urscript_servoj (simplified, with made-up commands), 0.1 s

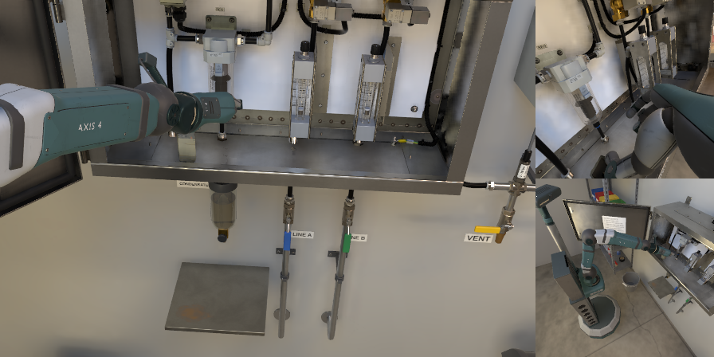R joints 21 7 103 8 69, 661 -196 120, 77 30 -56, 35 -94 -2, 39, tips 15 10 115, 15 85 116, 6 44 74. Torso joints 548. Camera -242 -345 584, 83 3 -55, 5 -100 3
servoj([0.3733, 0.1194, 1.7972, 0.1348, 1.1982])
rq_move(150)
set_thumb([0.015, 0.010, 0.115])
set_index([0.015, 0.085, 0.116])
set_middle([0.006, 0.044, 0.074])
set_torso([0.548])

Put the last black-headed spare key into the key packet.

servoj([0.4070, 0.1243, 1.7153, 0.3040, 1.1269])
